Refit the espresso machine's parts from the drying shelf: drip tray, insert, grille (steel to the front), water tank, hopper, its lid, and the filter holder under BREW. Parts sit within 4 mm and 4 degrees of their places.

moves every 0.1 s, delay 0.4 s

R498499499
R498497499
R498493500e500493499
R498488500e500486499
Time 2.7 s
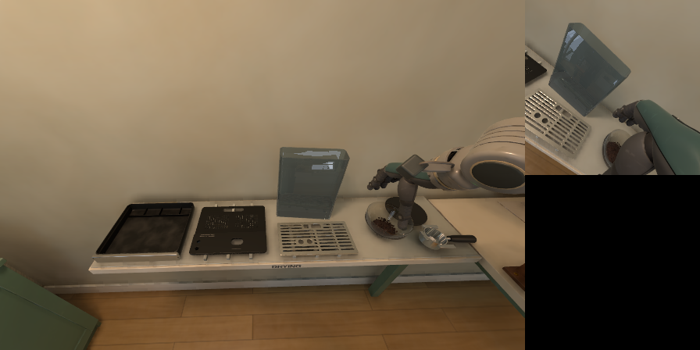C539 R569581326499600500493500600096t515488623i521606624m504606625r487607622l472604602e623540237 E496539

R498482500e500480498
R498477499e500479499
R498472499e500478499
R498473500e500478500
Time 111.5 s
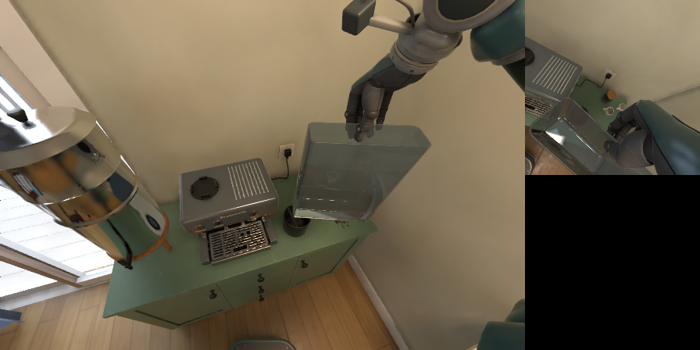C547 R544554329502597474493526596000t516545623i521559624m504557625r487554622l472557610e607543281 E500547

B511526531
B508517521
B504508510
hold
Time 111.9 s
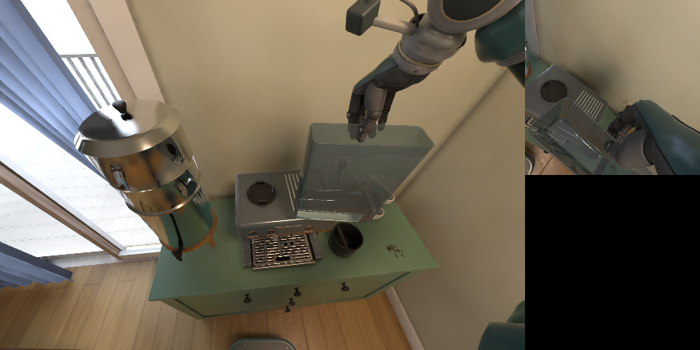C547 R545554328502597474493526596000t515545623i521559624m504557625r487554622l472557610e609544281 E500547

hold
hold
hold
hold
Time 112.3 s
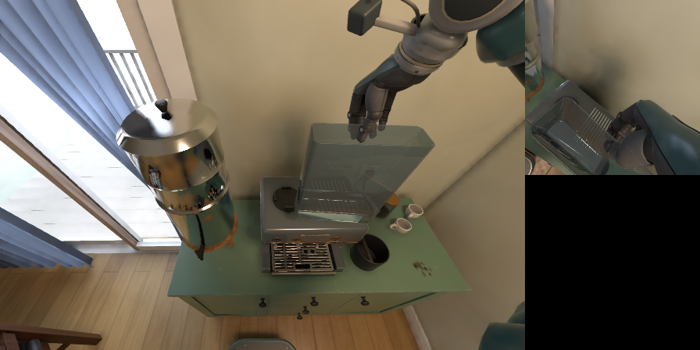C547 R546554328502597474493526596000t516545623i521559624m504557625r488554622l472557610e610544281 E500547

hold
hold
hold
hold
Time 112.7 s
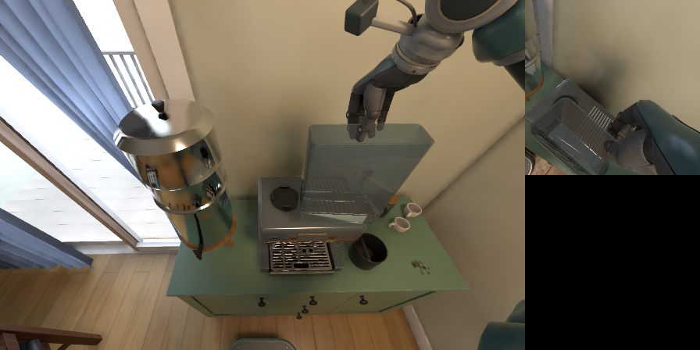C547 R545554329502597474493526596000t516545623i521558624m504557625r488554621l472557610e607544282 E500547

R495498517500499500500e496493504
R491499537502498500500e490493512
R489499546503498500500e485496518
R489500546502498500500e484500519
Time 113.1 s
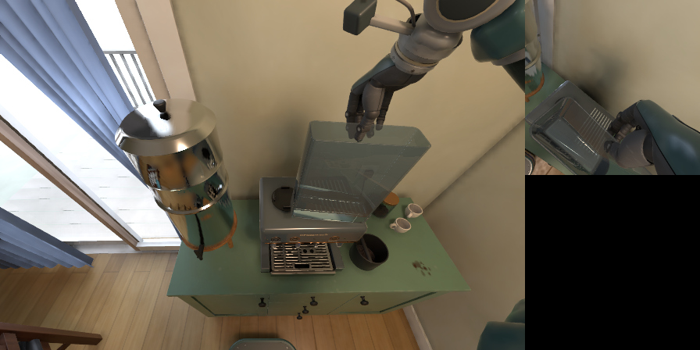C547 R545554329501597474493526596000t516545623i521558624m504557625r488554622l472557610e608544282 E500547

R491500545503498500500e483499518
R492499543503498500500
R492498541503498499500
R491498541503498500500
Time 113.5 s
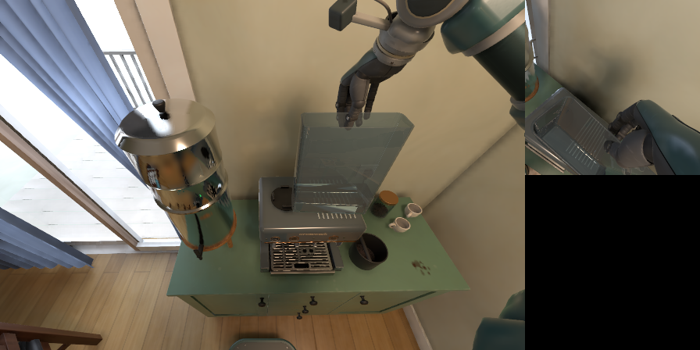C547 R542555342502597476491524597000t515545623i521558624m504556624r488554621l472557610e603541287 E500547

R490498543503498500500
R491499543503498500500
R492500538504498500500
R495500532505499500500
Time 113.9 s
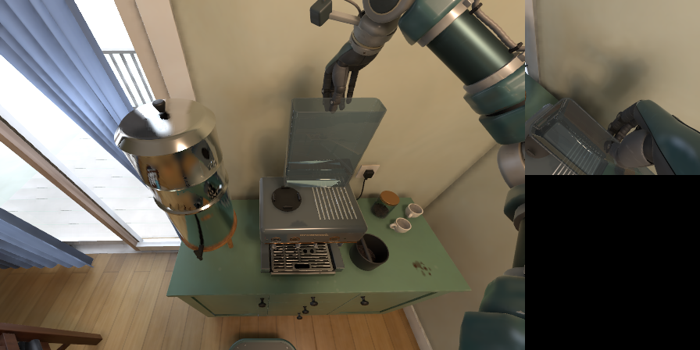C547 R539557361503598480488520597000t515545623i521558624m504557624r488554622l472557610e595541295 E500547

R498501525505500500500
R499503520505500500500
R498510513504500500500
R498516506
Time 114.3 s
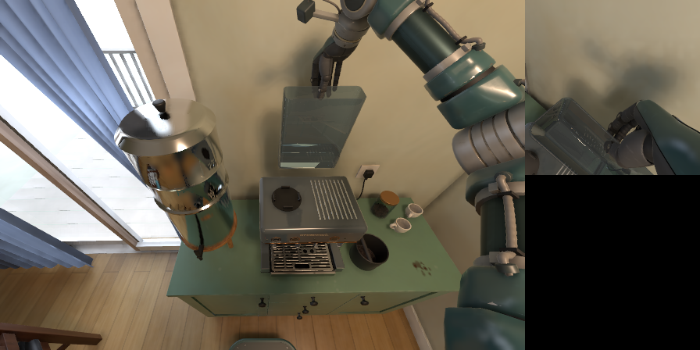C547 R536558380504599484485516597000t515545623i521558624m504557625r488554621l472557610e584540302 E500547

R498521501501500500500
R499521498t501535478m500489494
R498522497
R498523497499500500500
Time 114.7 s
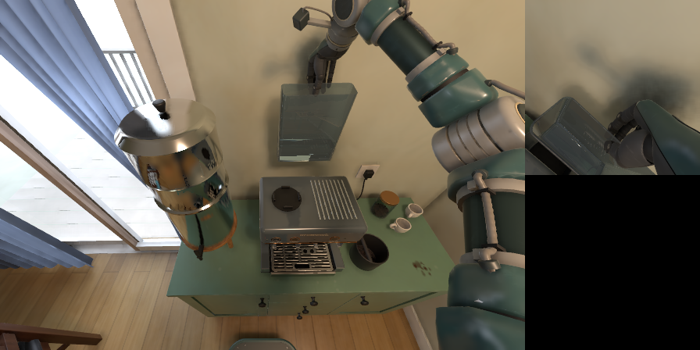C547 R536562390504599490485510598000t515545623i521558624m504556624r488554621l472557610e580542305 E500547

R500527498494500501500
R501530499490500502500
R500532499488500502500
R500532499487500503500
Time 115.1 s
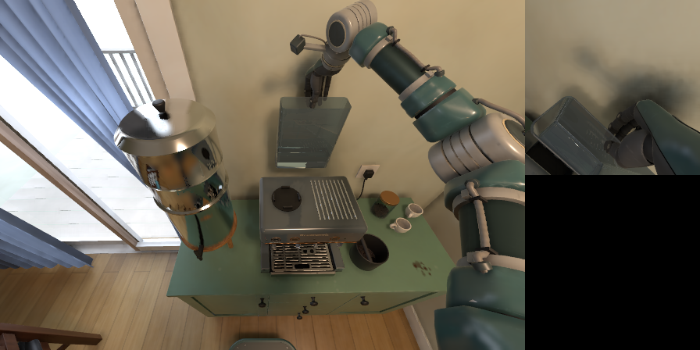C547 R535573391503600491484509598000t515545623i521558624m504556624r488554622l472557610e582548305 E500547

R500532498489500503500
R501533497493500503500e492512504
R503533497496500503500e497513501
R503532498
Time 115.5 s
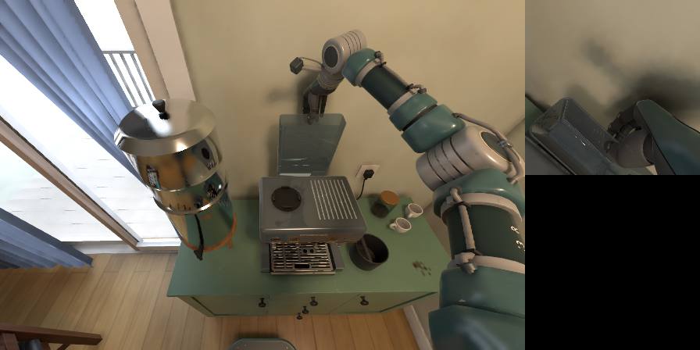C547 R536587390501598479484521596000t515545623i521558624m503556624r488553621l472557610e580554306 E500547

R502531498499500502500
R500528498500500502500
R500521498500500502500
R500513498
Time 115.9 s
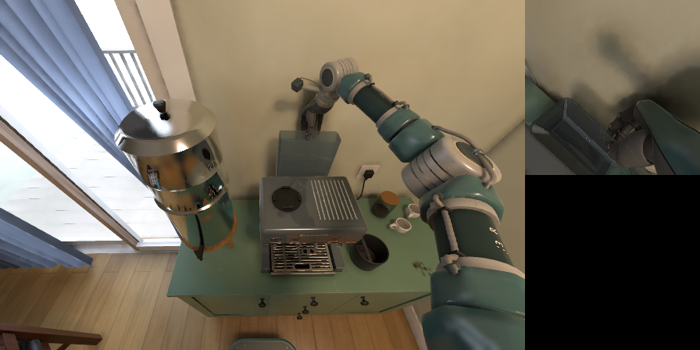C547 R537603390497595468483531594000t515545623i521558624m503557624r488554621l472557610e578560307 E500547

R503506498499500500500
R507503498499500499500
R509500498499500498500
R509498498499500497500
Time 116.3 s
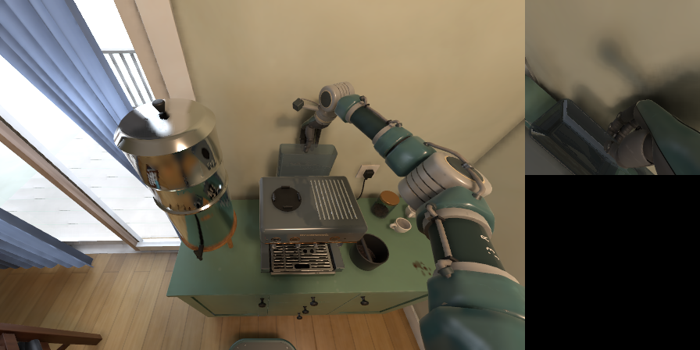C547 R538616389495595468482530594000t515545623i521558624m503557624r488554621l472557610e579567305 E500547

R502497498499500496500
R494498498499500495500
R489501498500499495500
R489503498500499496500
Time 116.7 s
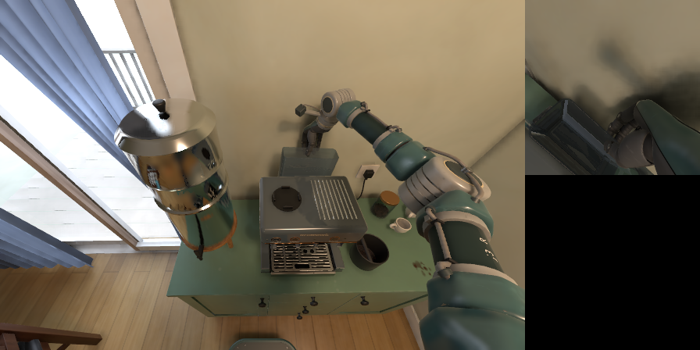C547 R541619389495595468482531593000t515545623i521558624m503557624r488554621l472557610e580569305 E500547

R490505497500500497500
R492504497500500497500
R495501497
hold
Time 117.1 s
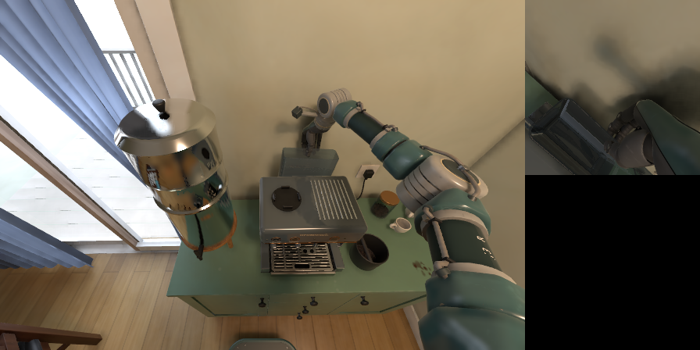C547 R540620389501595468483531594000t515545623i521558624m503557624r488554622l472557610e579568305 E500547

R498496498500500499500
hold
R499496499
hold
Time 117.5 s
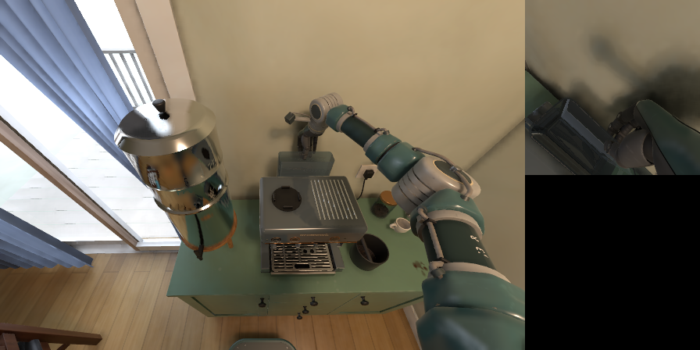C547 R537623389504595469484531594000t515545623i521558624m503557624r488554622l472557610e578570306 E500547

R499498499
R498508498501501499500
R496519497502501499500e499508497
R496524497502501499500e499511496
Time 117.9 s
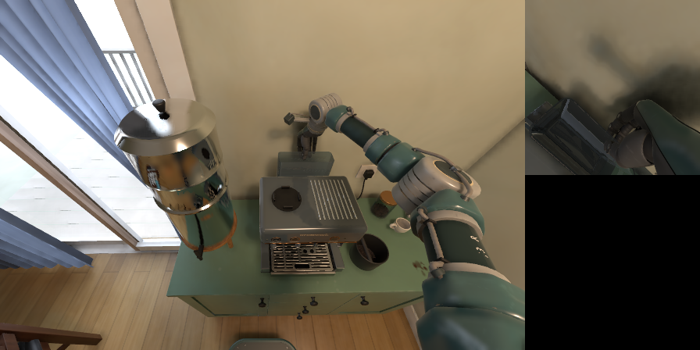C547 R537623389504595470484531594000t515545623i521558624m503557624r488554622l472557610e578570306 E500547

R497524498502501499500e497512497
R497524498502501499500e496512497
R498524497e494511498
R498521498501500500500e494510498
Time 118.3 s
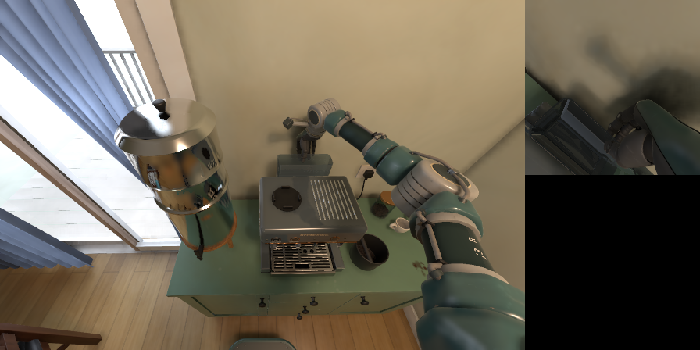C547 R537628389504596471485529595000t515545623i521558624m503557624r488554622l472557610e578572305 E500547

R498517498r501496498e494507500
R499512498
R499506499
R499501499
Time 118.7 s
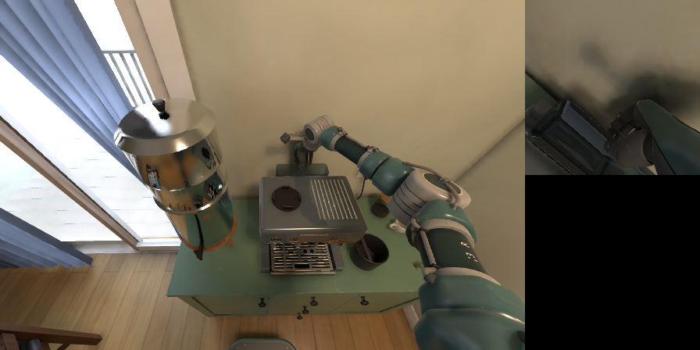C547 R536640388505597474486526596000t515545623i521558624m503557624r487554622l472557610e577577304 E500547

Rm502489495r500495498
R498497498
hold
R498499498501500500500t500527485i499485493m500492496r501497498
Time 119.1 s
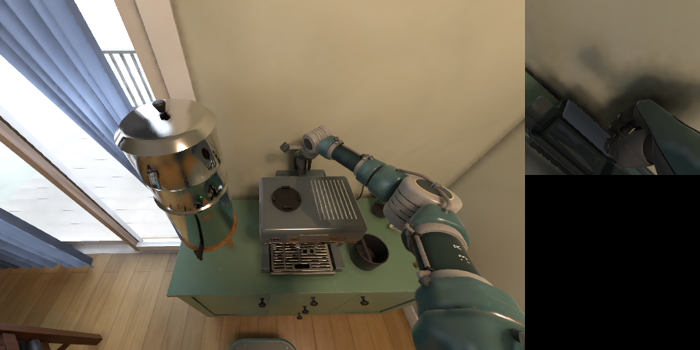C547 R536648388504597475486525596000t515545623i521558624m503557624r488554621l472557610e576580303 E500547

Rt500510496i499495498m499497499r500499500
Rt500499500i500501500m499500500r500501500
R499499498t500499500i500501500m500502500r500502500l500502500
Rt500499500i500502500m500502500r500502500l500503500
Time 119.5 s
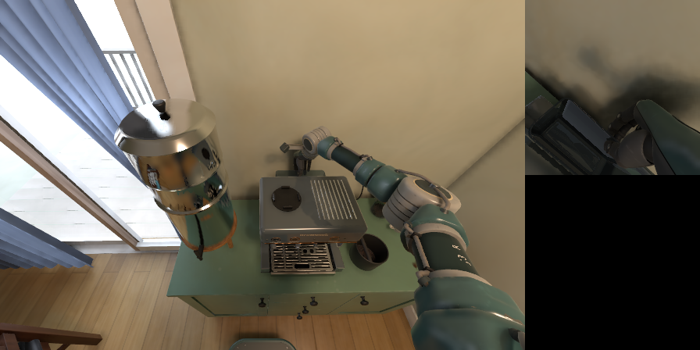C547 R536648388504597475486525596000t515545623i521558624m505557625r487554621l472557610e576580303 E500547

Rt500498500i500502500m500503500r500503500l500504500
Rt500493500i500505500m500505500r500506500l500506500
Rt499490500i500506500m500506500r500506500l500505500
Ri500506500m500505500
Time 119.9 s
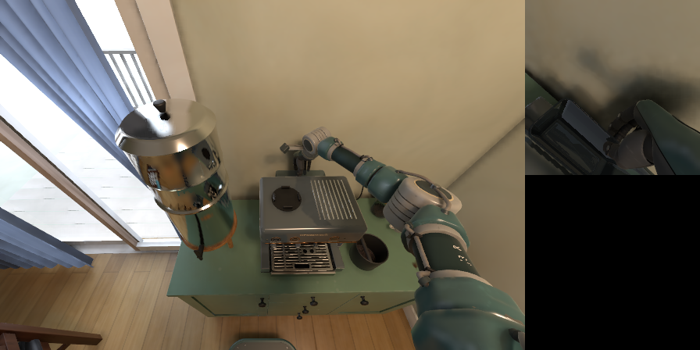C547 R536648389504597476486524596001t516543624i521560624m504558625r487555621l472557610e577581304 E500547

Rt500495501i500503501m500501501
R499498498501501500500t500497501i500499501m500498501
R500493497507502500500i500496500m500497500
R500487496514503501500i500495500
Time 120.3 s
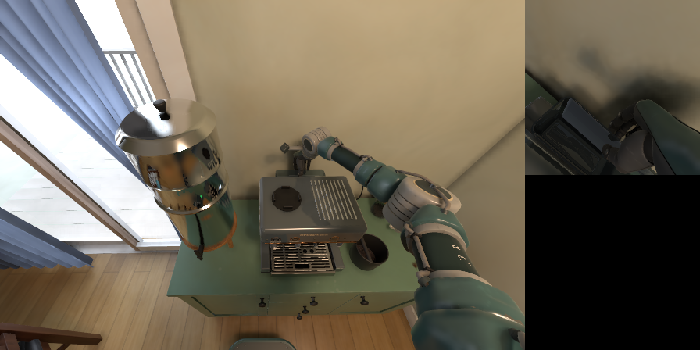C547 R536648389504597476486524596012t515537624i521565624m504563625r487561621l472564610e576581304 E500547

R501482494517502502500i500496500
R500478493517501503500
R498473492515500502500
R498467489513500501500i500498500
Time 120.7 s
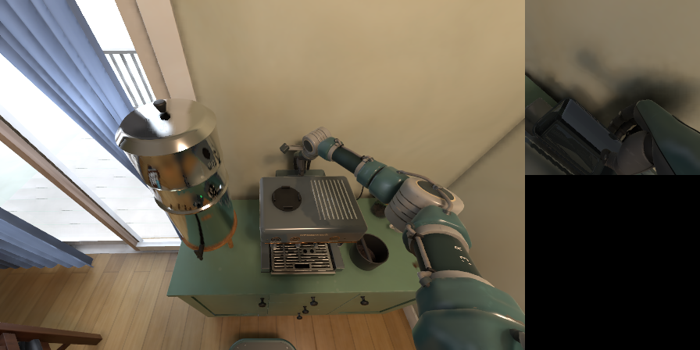C547 R536647388504598480487520597019t515531624i521566625m504564626r487563622l472565610e579581302 E500547

R498459484509499501500e522485487
R499456479504497500500e521481488
R500463473499491498500
R499475467496485497500t500498500i500503500m500502500r500503500l500503500
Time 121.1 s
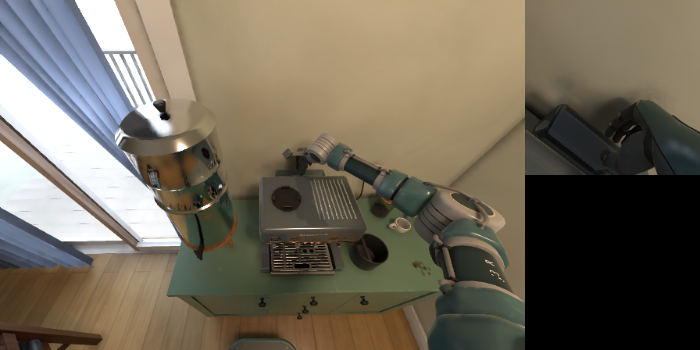C547 R536638387500600504489496599017t515531625i521563626m504563625r487563622l472565610e590581295 E500547

R499485464494480496500t500496500i500504500m500504500r500504500l500504500
R498490462493477495500
R498493460492475494500
R498493459492474494500
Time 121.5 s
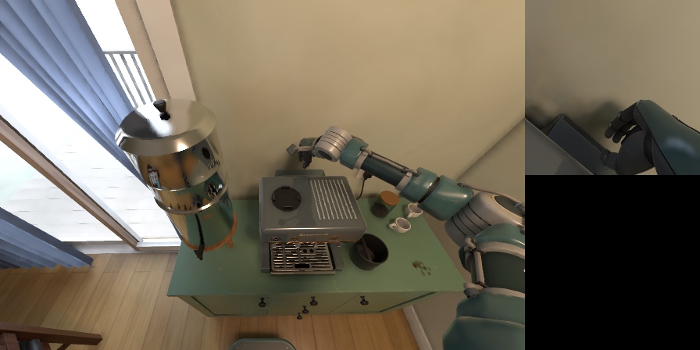C547 R536621380499599512483488598016t515531625i521562626m504563625r487563622l472565610e599574290 E500547

R498493459491474495500
R498493459491474495500e509490490
R498494459492474494500e507490492
R498494459492474494500e505492494
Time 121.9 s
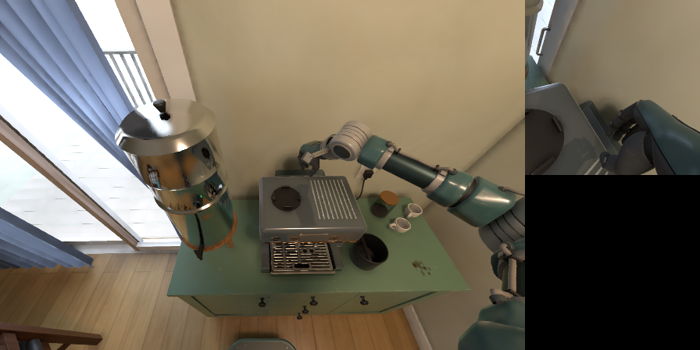C547 R536616364504600504453499588024t515527625i521566626m504567625r487567622l472569610e606569283 E500547

R498494459491475494500e504493496
R498494461492476495500
R498496476495485497500
R499498491
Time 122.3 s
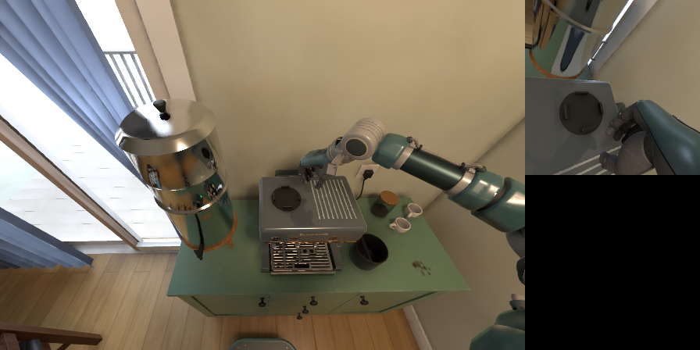C547 R536614346513599496424513564024t515527625i521566626m504567625r487567622l472569610e610565279 E500547

R499500499499499500500
hold
hold
R498499498
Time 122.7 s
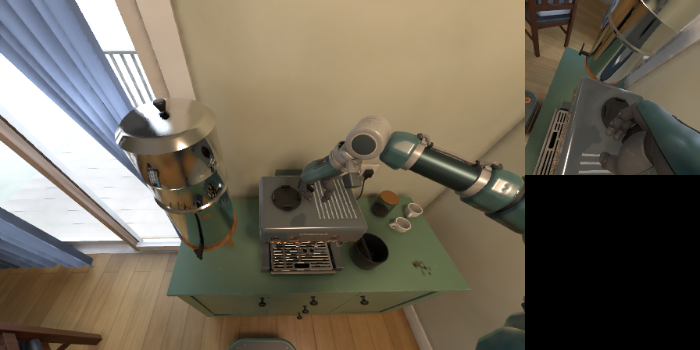C547 R537611332522597492410523536024t515527625i521566626m504567625r487567622l472569610e612562277 E500547

hold
hold
B499498498
B497495495
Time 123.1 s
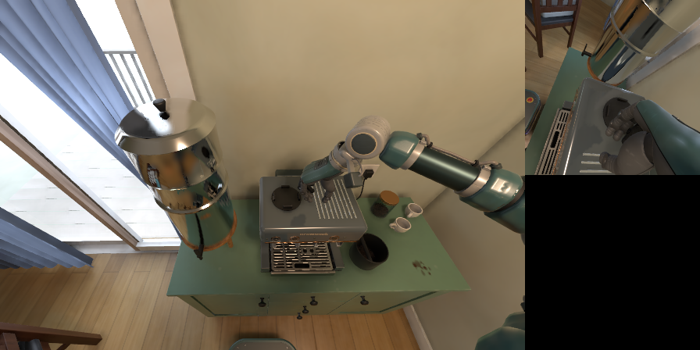C547 R537611332522597492409524535024t515527625i521566626m504567625r487567622l472569610e611562277 E500547

B496491492
B495489490
B493486488
B491484485
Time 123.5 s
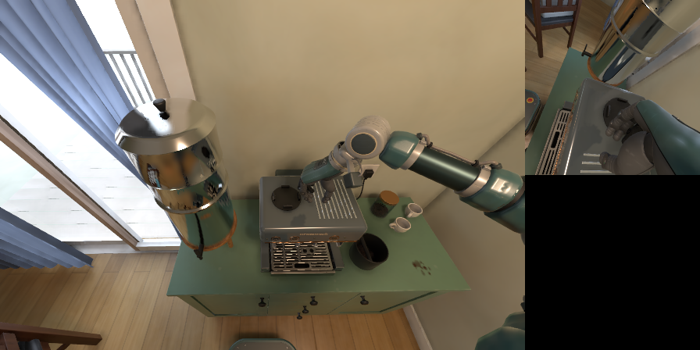C547 R537611332522597491409524535024t515527625i521566626m504567625r487567622l472569610e612562277 E500547

B490481483
B490479480
B488477478
B487475476
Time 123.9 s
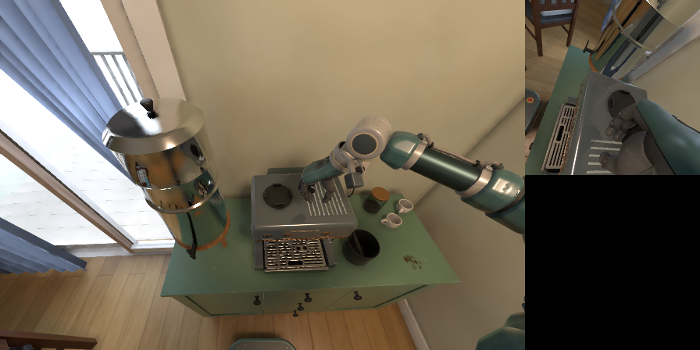C547 R537611332522597491409524535024t515527625i521566626m504567625r487567622l472569610e612562277 E500547

B485472474
B484469471
B483467469
B482465467
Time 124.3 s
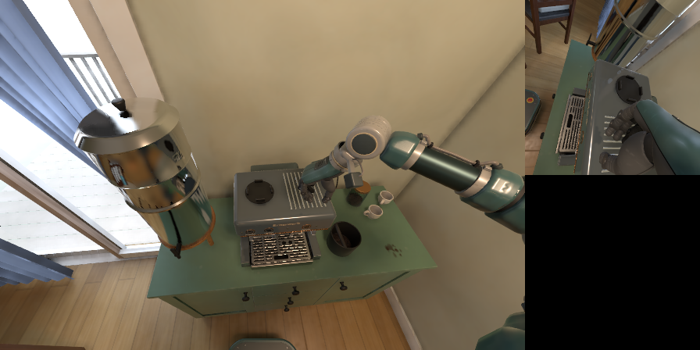C547 R537611332522597491409524535024t515527625i521566626m504567625r487567622l472569610e612562277 E500547

B481464465
B479462464
B478460462
B477458460
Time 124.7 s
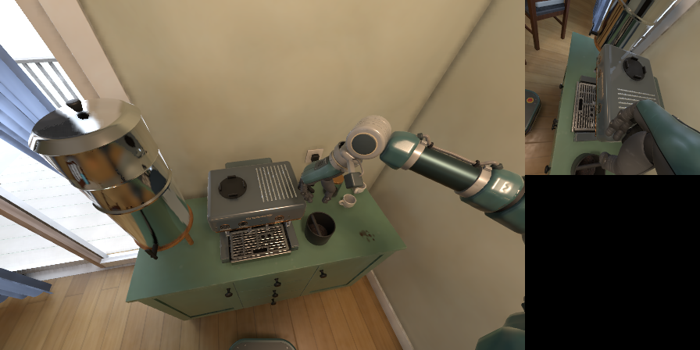C547 R537611332522597491409524535024t515527625i521566626m504567625r487567622l472569610e612562277 E500547

B477456458
B476455457
B475454456
B474452455
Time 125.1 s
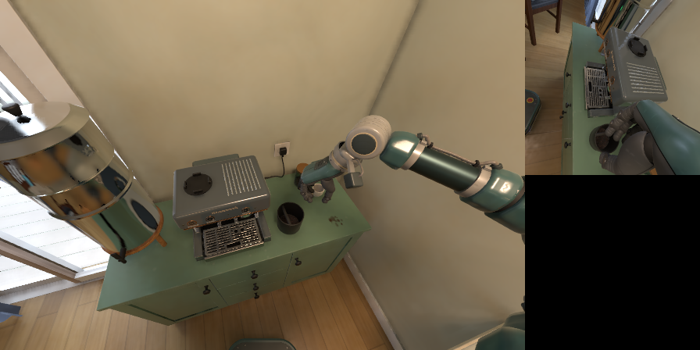C547 R537611331522597491409524535024t515527625i521566626m504567625r487567622l472569610e612562277 E500547

B474451454
B473450453
B472450451
B472448451
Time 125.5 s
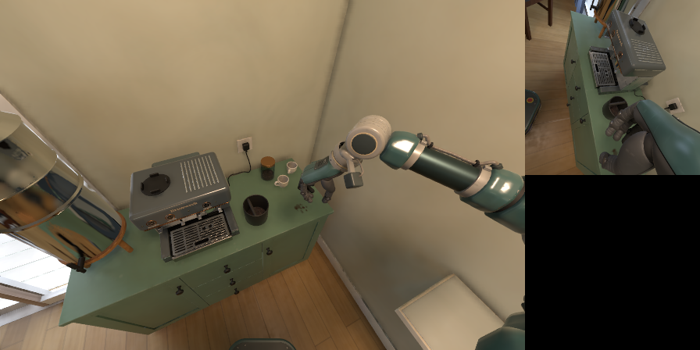C547 R537611331522597491409524535024t515527625i521566626m504567625r487567622l472569610e611562277 E500547

B471448450
B471447450
B471447449
B471447449
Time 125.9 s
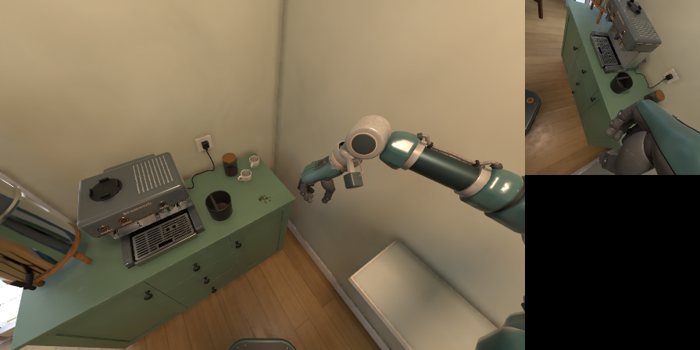C547 R537611331522597491409524535024t515527625i521566626m504567625r487567622l472569610e611562277 E500547

B470447449
B470446449
B471446449
B471447449
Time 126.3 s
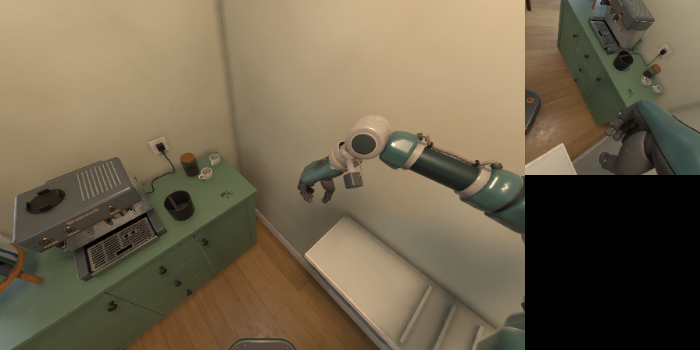C547 R537611331522597491409524535024t515527625i521566626m504567625r487567622l472569610e611562277 E500547

B471448450
B472448451
R498499498500500499500 B472449451
B472449451
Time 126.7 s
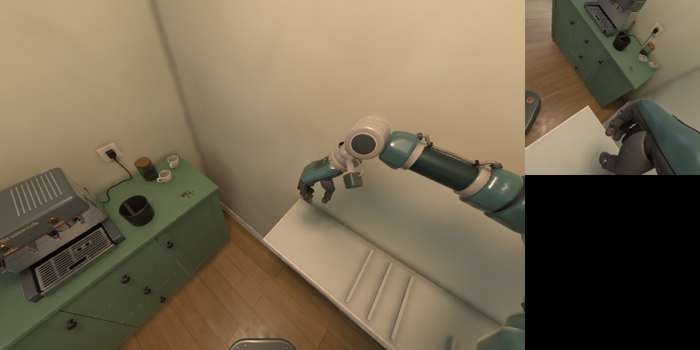C547 R537611331522597491409524535024t515527625i521566626m504567625r487567622l472569610e611562277 E500547

R499500499 B473450452
B474451454
B474452455
B475454456
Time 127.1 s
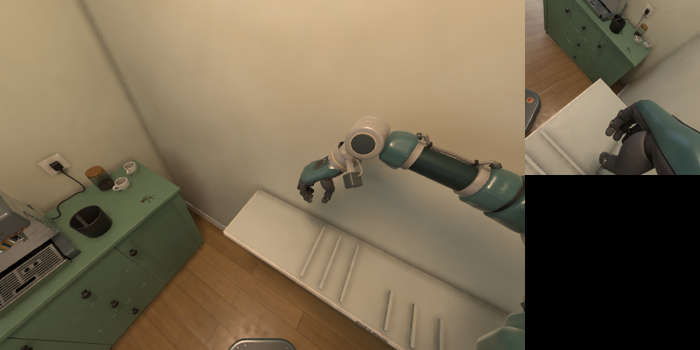C547 R536611332522597491409524535024t515527625i521566626m504567625r487567622l472569610e611562277 E500547

B476455457
B477457458
B477458460
B478460462
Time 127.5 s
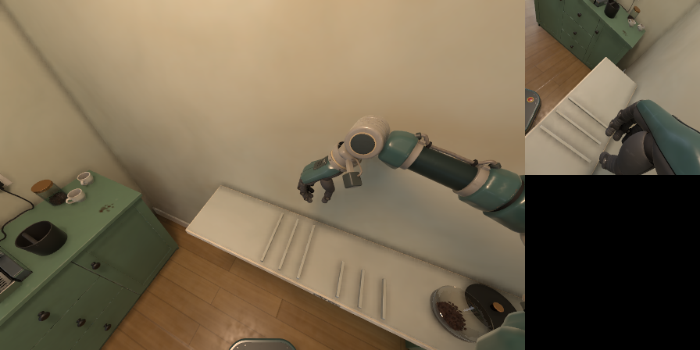C547 R536611332523597491410524535024t515527625i521566626m504567625r487567622l472569610e611562278 E500547

B479461464
B481463465
B482465467
B483468469
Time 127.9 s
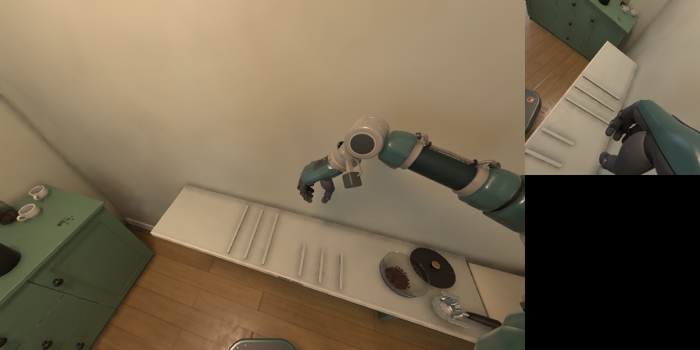C547 R536611332523597491410524535024t515527625i521566626m504567625r487567622l472569610e611562278 E500547

B484470472
B486472474
B487474476
B488477478
